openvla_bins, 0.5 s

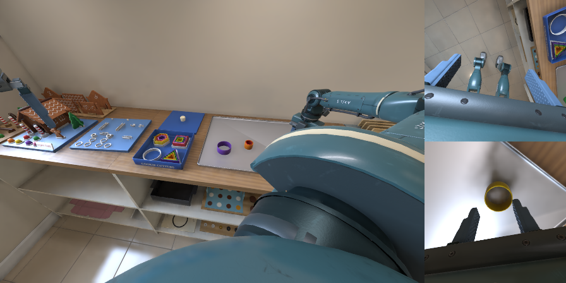R 397 -1 658, 0 77 64, 57 52 -63, 57. L -385 -14 264, 0 76 64, 70 -46 55, 110. Base. Head -46 40. Camera 482, 0 -77 -64

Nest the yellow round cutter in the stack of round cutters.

136 130 129 128 130 130 132 128 128 128 128 128 128 255 128 128 128 128 128
